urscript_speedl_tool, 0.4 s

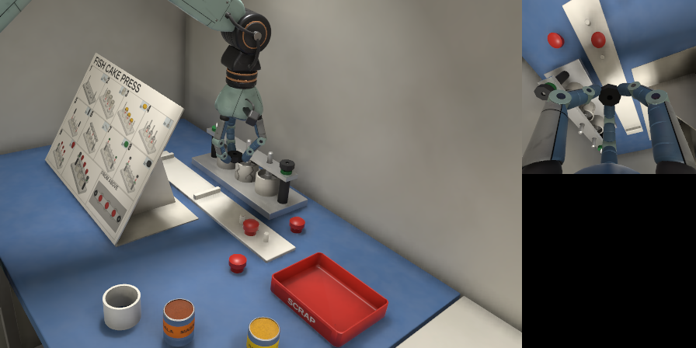R -14 435 900, -1 100 0, -98 -1 21, 27, tips 0 -21 146, 20 11 146, -17 10 146. Base. Camera 595, 4 47 88, 100 -9 0

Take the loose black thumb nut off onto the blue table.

speedl(in_tool([0.227, -0.007, 0.074, 0.00, 0.00, 0.77]), a=5)
rq_move(235)
set_thumb([0.000, 0.000, 0.000])
set_index([0.000, 0.000, 0.000])
set_middle([0.000, 0.000, 0.000])
set_base([0.000, 0.000, 0.000])
